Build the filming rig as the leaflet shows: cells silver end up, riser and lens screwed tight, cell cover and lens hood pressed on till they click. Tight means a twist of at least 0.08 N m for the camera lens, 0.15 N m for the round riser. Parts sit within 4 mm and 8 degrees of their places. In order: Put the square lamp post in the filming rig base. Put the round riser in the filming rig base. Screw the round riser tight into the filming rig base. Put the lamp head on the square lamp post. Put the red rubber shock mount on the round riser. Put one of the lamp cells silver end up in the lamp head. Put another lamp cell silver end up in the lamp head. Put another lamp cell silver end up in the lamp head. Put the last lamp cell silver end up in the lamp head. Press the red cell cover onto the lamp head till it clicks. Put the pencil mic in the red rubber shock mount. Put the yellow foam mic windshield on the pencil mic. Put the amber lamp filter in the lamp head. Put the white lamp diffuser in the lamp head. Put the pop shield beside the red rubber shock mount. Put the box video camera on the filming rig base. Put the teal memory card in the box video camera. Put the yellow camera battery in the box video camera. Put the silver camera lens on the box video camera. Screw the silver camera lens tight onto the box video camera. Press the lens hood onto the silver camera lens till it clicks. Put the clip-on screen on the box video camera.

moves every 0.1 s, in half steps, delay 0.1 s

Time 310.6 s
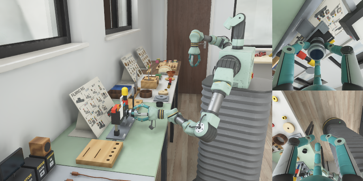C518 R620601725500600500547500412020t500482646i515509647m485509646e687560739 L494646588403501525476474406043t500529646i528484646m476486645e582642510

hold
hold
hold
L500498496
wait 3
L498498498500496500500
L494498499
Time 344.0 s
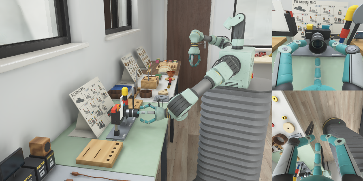C518 R620601725500600500547500412020t500482646i515509647m485509646e687560739 L506647584404517523510445583070t500543647i537478647m463479646e548603509

L527490487517484426500
L527490485523476425500
L526488479527466427500
L524488474533454429500
L523486468540442430500
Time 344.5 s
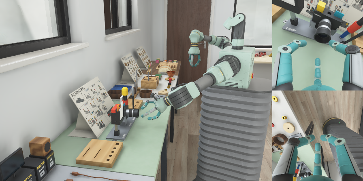C518 R620601725500600500547500412020t500482646i515509647m485509646e687560739 L512646581425565515460438568070t500543647i537479647m463479646e548590503

L519484464542428434500
L514482458540416438500
L508482453537408440500
L503480447531408443500
L504480441518416440500
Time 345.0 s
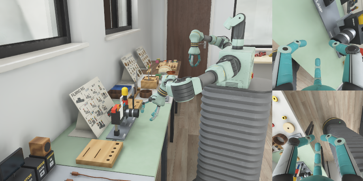C518 R620601725500600500547500412020t500482646i515509647m485509646e687560739 L516644571460591506409459503070t500543647i537479647m463479646e550582498

L506482439508430439500
L509486449501454446500
L511490463496476460500
L510494481496492476500
hold
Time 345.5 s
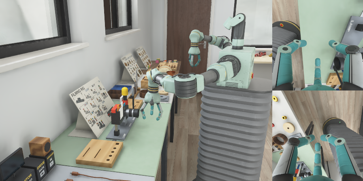C518 R620601725500600500547500412020t500482646i515509647m485509646e687560739 L519641560498600501408498461070t500543647i537479647m463479646e551578496

hold
L502498500
hold
B502503503
B509510511
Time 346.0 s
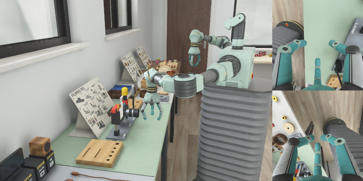C518 R620601725500600500547500412020t500482646i515509647m485509646e686560739 L519641559500600500408500461070t500543647i537479647m463479646e551578496

B519520521
B527530532
L487508493 B534539541
B539545546
B541547548
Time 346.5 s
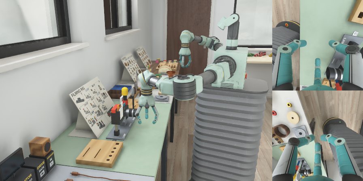C518 R588601714500600500556500417020t500482646i515509647m485509646e646559734 L506641539500600500413500451070t500543647i537479647m463479646e543578477

B539546548
B536542545
B531535538
L508492503500500502500 B524526528
B515516517
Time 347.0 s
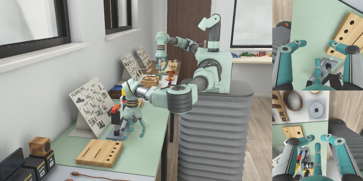C518 R542601690500600501568500427020t500482646i515509647m485509646e602560722 L489641504501600501422501438070t500543647i537479647m463479646e538578451

hold
hold
hold
hold
hold
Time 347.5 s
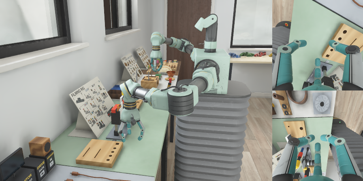C518 R539601689499600500570500428020t500482646i515509647m485509646e598560721 L489640501499600500423500437070t500543647i537479647m463479646e537578449

hold
L498502496
hold
hold
hold
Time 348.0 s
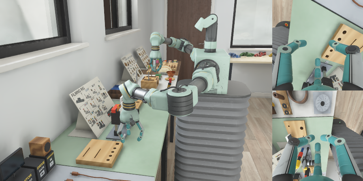C518 R537601688500600500570500428020t500482646i515509647m485509646e598560721 L488641501500600501423500437070t500543647i537479647m463479646e537578449

hold
R492498497500496500500
R479500492500492500500
R458500486500486500500
R438504482500480500500
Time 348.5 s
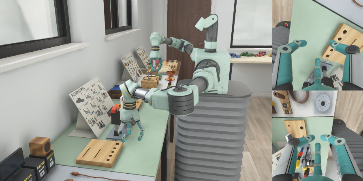C518 R535601687500600500572500431020t500482646i515509647m485509646e594559720 L488641501500600500423500437070t500543647i537479647m463479646e537578449

R415510476500474500500
R397516472500472500500t500497500i503501500m497501500
R384524467500470502500
R378532465500472502500t500496500i504502500m496502500
R380542465500472502500t500495500i504503500m496503500
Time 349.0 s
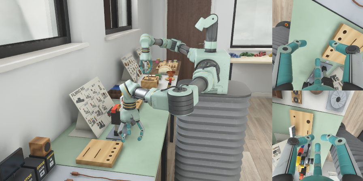C518 R512605681500600500585500448024t500480646i517510647m483510646e572558711 L488641501500600500423500437070t500543647i537479647m463479646e537578449

R384550467500474502500
R391562470500474502500t500494500i506503500m494503500
R399572471500476502500t500496500i504502500m496502500
R411584476500478502500t500494500i506503500m494503500
R428592481500482504500
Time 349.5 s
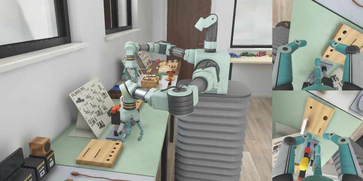C518 R486619673501600500594499467039t500472647i524514647m476514646e550565697 L488641501500600500423500437070t500543647i537479647m463479646e537578449

R449588487500486504500
R467576493
R484554498500494502500
R494536501
R500516500
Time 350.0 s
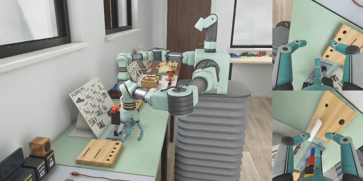C518 R475637670500600500597500475047t500469647i527516647m473516646e543574690 L488641501500600501423500437070t500543647i537479647m463479646e537578449

hold
hold
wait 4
R504498504
hold
hold
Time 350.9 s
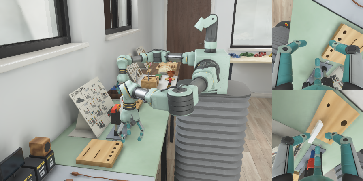C518 R475639670500600500597500476047t500469647i527516647m473516646e543575690 L488641501500600501423500437070t500543647i537479647m463479646e537578449

hold
R502506502
R500514502
R500528502
R500536502
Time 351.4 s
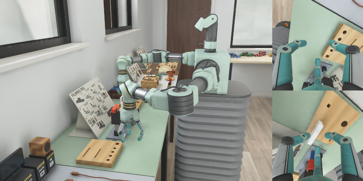C518 R475642670500600500597500476047t500469647i527516647m473516646e543577690 L488641501500600501423500437070t500543647i537479647m463479646e537578449

R502534502
R502526502t500504500i496498500m503498500
R502512502t500505500m504498500
R504506502t500505500i496497500m504498500
Rt500505500i496497500m504498500
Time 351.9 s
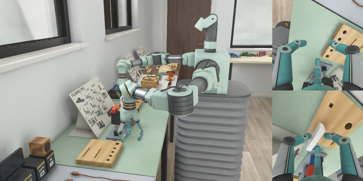C518 R475648670500600500597500476039t500473646i524514647m476514646e543580689 L488641501500600501423500437070t500543647i537479647m463479646e537578449

Rt500505500i496497500m504498500
Rt500505500i495498500m504498500
Rt500505500i495498500m504497500
Rt500505500i495498500m504497500
Rt500505500i495497500m504497500
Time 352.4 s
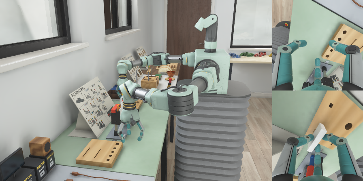C518 R475648670500600500597500476025t500480647i517510647m482511647e543580689 L488641501500600501423500437070t500543647i537479647m463479646e537578449

Rt500499500i495497500m504498500
Ri495496500m505497500
Ri494496499m505497499
R502498500i500499499m505497499
Rm505497499
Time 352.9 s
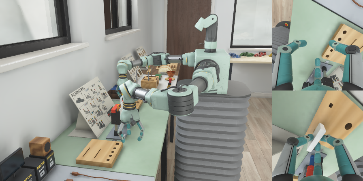C518 R475648670500600500597500476019t500478647i512508647m487508647e543580689 L488641501500600501423500437070t500543647i537479647m463479646e537578449

R502496500m504497500
R504488502m504497500
R504480502m505496500
R504468502t500506498i495497498m505496497
R504462502t500512495i488493494m511492492
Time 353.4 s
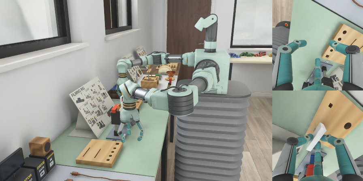C518 R475645670500600500597500476017t500478647i513508646m491506648e543579690 L488641501500600501423500437070t500543647i537479647m463479646e537578449

R502462500t500518492i482489489m517489487
R504470500t500518491m516487487
R502480500t500519491i489490492m514487489
hold
Rt500518491m513486489
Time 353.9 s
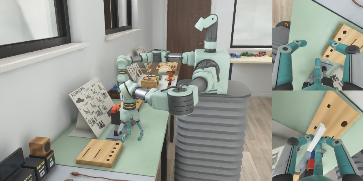C518 R475639670500600500597500476009t500480647i507506644m495506645e543575690 L488641501500600501423500437070t500543647i537479647m463479646e537578449

hold
hold
R504490496i490489492m512485489
R503478490
R500460476
R494444462502500502500i491489493m511484490
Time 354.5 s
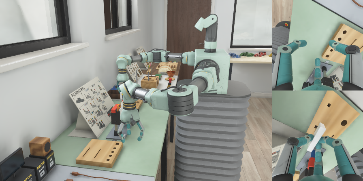C518 R474636668500600500597500476009t500480647i507506644m495506645e542573689 L488641501500600500423500437070t500543647i537479647m463479646e537578449

R484430441
R477422422
R469422405502502502500
R468424397i492489493m510483489
R471432388
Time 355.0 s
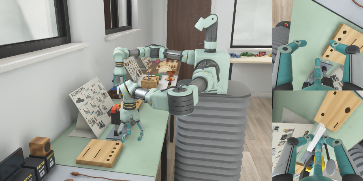C518 R468620649498600502597502475009t500479647i507505644m495505645e534563677 L488641501500600500423500437070t500543647i537479647m463479646e537578449

R477438386
R487448381500502502500
R496454376502502502500t500519491i493489494m509483490
R510462372502502502500e474490414
R522470371e478494420
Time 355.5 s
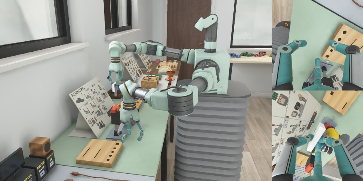C518 R465608620498600503596503474009t500479647i507505644m495505645e527555656 L488641501500600500423500437070t500543647i537479647m463479646e537578449

R538486376500502502500
R549498383502502504500
R557512402t500520490i494489495m508482490
R555526424
R540536454500500500500
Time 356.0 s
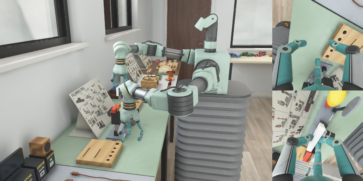C518 R476609595496600505596505473009t500479647i507505644m495505645e524557646 L488641500500600501423500437070t500543647i537479647m463479646e537578449

R524536476
R511526493
R506514499500500500500i496489495m508483491
R504506504
R504504504
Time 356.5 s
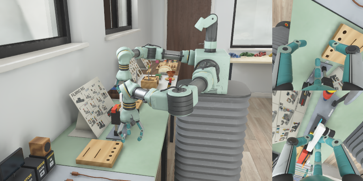C518 R479615591496600505596505473009t500479647i507505644m495505645e524561645 L488641501500600501423500437070t500543647i537479647m463479646e537578449

R504502502
R502502502
R502500502
Ri497488495
hold
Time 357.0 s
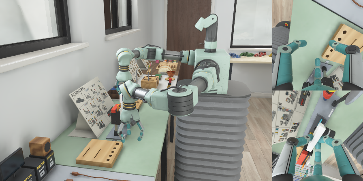C518 R479616591496600505596505473009t500478647i507505644m495505645e523561645 L488641501500600501423500437070t500543647i537479647m463479646e537578449

R504498502
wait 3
R502500504
R500502504
R500502504
R502502502
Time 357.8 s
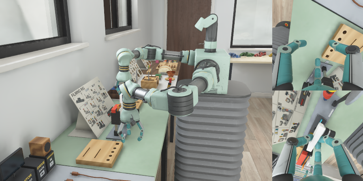C518 R478617592496600505596505473009t500478647i508504644m495505645e523562645 L488641501500600501423500437070t500543647i537479647m463479646e537578449

hold
R504502502
R504502502t500521489m507484491
R504506502
R502504502
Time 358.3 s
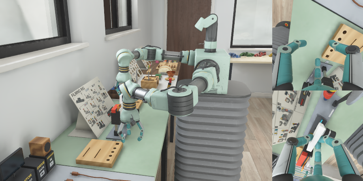C518 R478618592496600505596505473009t500478647i508504644m495505645e523563645 L488641501500600501423500437070t500543647i537479647m463479646e537578449

R502504502
hold
R504500502
hold
hold
hold
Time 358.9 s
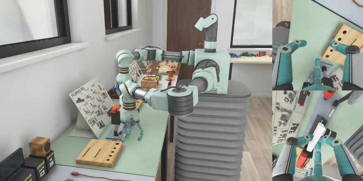C518 R478619592496600505596505473009t500478647i508504644m495505645e523564645 L488641501500600501423500437070t500543647i537479647m463479646e537578449

R502502500502502500500
R502508500504504498500
R502512498504502498500
R502510500t500517492i498491497m508492494
Rt500506498i499497499m502496498
Rt500499500i501500500m499500500
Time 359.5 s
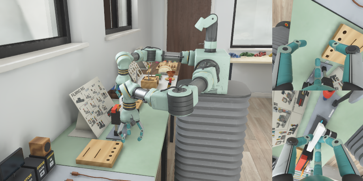C518 R478622591497600507596505472009t500478647i508505645m495505645e523565643 L488641501500600501423500437070t500543647i537479647m463479646e537578449

Rt500498500i502501500m498500500
Rt500497500i503501500m497501500
Rt500497500i504502500m496502500
Rt500488499i515509501m481509501
Rt500491499
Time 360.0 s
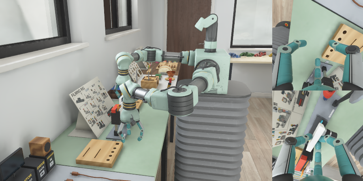C518 R478622591497600507596505472019t500473647i512507645m491507645e523565643 L488641501500600501423500437070t500543647i537479647m463479646e537578449

Rt500497500i511506502
Rt500504500i506503501
hold
hold
hold
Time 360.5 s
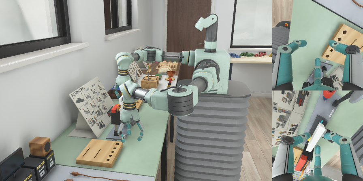C518 R478622591497600507596505472044t500469647i525515646m475515646e523565643 L488641501500600501423500437070t500543647i537479647m463479646e537578449

R504488500
R504478500
R504458498
R506442499
R512422503
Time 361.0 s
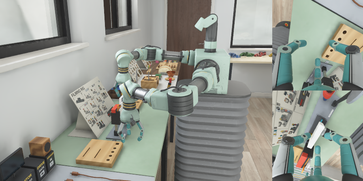C518 R478615591497600507596505472044t500470646i526515646m475515646e523560643 L488641501500600501423500437070t500543647i537479647m463479646e537578449

R523410508
R538410521
R553418531
R560440541
R558460541e517484549
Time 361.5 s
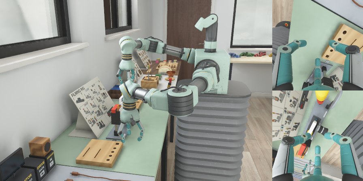C518 R487597596497600507596505472044t500470646i526515646m475515646e527547650 L488641501500600501423500437070t500543647i537479647m463479646e537578449

R545482532
R532492521
hold
hold
hold
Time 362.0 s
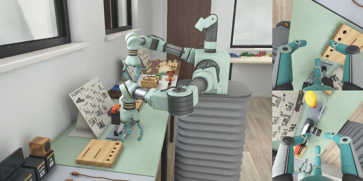C518 R493595600497600507596505472044t500470646i526515646m475515646e529547657 L488641501500600501423500437070t500543647i537479647m463479646e537578449

R504498502
hold
hold
hold
hold
hold
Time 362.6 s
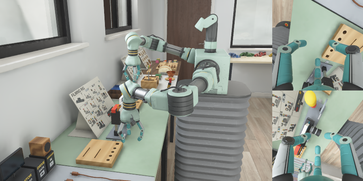C518 R493595600497600507596505472044t500470646i526515646m475515646e529547657 L488641501500600501423500437070t500543647i537479647m463479646e537578449

hold
hold
hold
hold
hold
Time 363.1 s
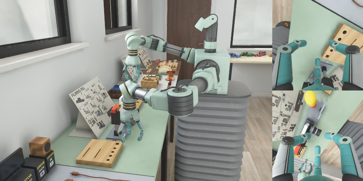C518 R493595600497600507596505472044t500470646i526515646m475515646e529547657 L488641501500600501423500437070t500543647i537479647m463479646e537578449

done
